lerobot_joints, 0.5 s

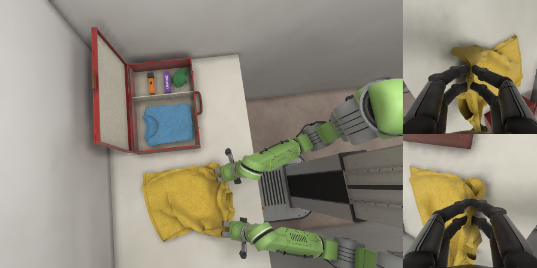R joints -18 -23 24 110 138 111 -32, 432 -116 124, 36 0 -93, -91 -22 -35, 0, tips 19 -5 147, 18 5 147, -18 5 145, -18 -7 145. L joints -19 -39 54 92 139 107 -28, 431 108 144, 35 0 -93, 91 -21 35, 0, tips 18 9 145, 18 -7 144, -18 -8 144, -18 6 144. Torso joints 834. Base. Camera 515 -77 1257, -2 -19 -98, -99 12 -1
{"right_j1.pos": -17.6, "right_j2.pos": -22.8, "right_j3.pos": 24.1, "right_j4.pos": 109.8, "right_j5.pos": 137.7, "right_j6.pos": 110.5, "right_j7.pos": -32.3, "right_grip.pos": 0, "right_thumb_x.pos": 19.0, "right_thumb_y.pos": -4.8, "right_thumb_z.pos": 146.9, "right_index_x.pos": 18.4, "right_index_y.pos": 4.6, "right_index_z.pos": 147.5, "right_middle_x.pos": -18.4, "right_middle_y.pos": 5.2, "right_middle_z.pos": 145.4, "right_ring_x.pos": -18.4, "right_ring_y.pos": -7.2, "right_ring_z.pos": 145.4, "left_j1.pos": -18.9, "left_j2.pos": -38.9, "left_j3.pos": 54.4, "left_j4.pos": 92.2, "left_j5.pos": 139.5, "left_j6.pos": 106.6, "left_j7.pos": -28.1, "left_grip.pos": 0, "left_thumb_x.pos": 18.4, "left_thumb_y.pos": 8.5, "left_thumb_z.pos": 144.8, "left_index_x.pos": 18.4, "left_index_y.pos": -6.9, "left_index_z.pos": 144.1, "left_middle_x.pos": -18.4, "left_middle_y.pos": -7.8, "left_middle_z.pos": 144.0, "left_ring_x.pos": -18.4, "left_ring_y.pos": 6.3, "left_ring_z.pos": 144.1, "t1.pos": 834.5, "forward.pos": 0.0, "left.pos": 0.0, "turn_left.pos": 0.0}

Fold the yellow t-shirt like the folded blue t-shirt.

{"right_j1.pos": -19.9, "right_j2.pos": -24.7, "right_j3.pos": 21.0, "right_j4.pos": 110.8, "right_j5.pos": 139.4, "right_j6.pos": 106.4, "right_j7.pos": -22.0, "right_grip.pos": 0, "right_thumb_x.pos": 18.8, "right_thumb_y.pos": 19.2, "right_thumb_z.pos": 132.5, "right_index_x.pos": 18.4, "right_index_y.pos": -29.9, "right_index_z.pos": 123.8, "right_middle_x.pos": -18.4, "right_middle_y.pos": -22.7, "right_middle_z.pos": 126.7, "right_ring_x.pos": -18.4, "right_ring_y.pos": 22.5, "right_ring_z.pos": 127.7, "left_j1.pos": -24.2, "left_j2.pos": -38.9, "left_j3.pos": 49.3, "left_j4.pos": 92.8, "left_j5.pos": 140.1, "left_j6.pos": 102.7, "left_j7.pos": -14.2, "left_grip.pos": 0, "left_thumb_x.pos": 18.5, "left_thumb_y.pos": -9.7, "left_thumb_z.pos": 134.8, "left_index_x.pos": 18.4, "left_index_y.pos": 17.6, "left_index_z.pos": 129.4, "left_middle_x.pos": -18.4, "left_middle_y.pos": 17.8, "left_middle_z.pos": 129.0, "left_ring_x.pos": -18.4, "left_ring_y.pos": -19.7, "left_ring_z.pos": 129.1, "t1.pos": 834.5, "forward.pos": 0.0, "left.pos": -0.2, "turn_left.pos": 0.0}
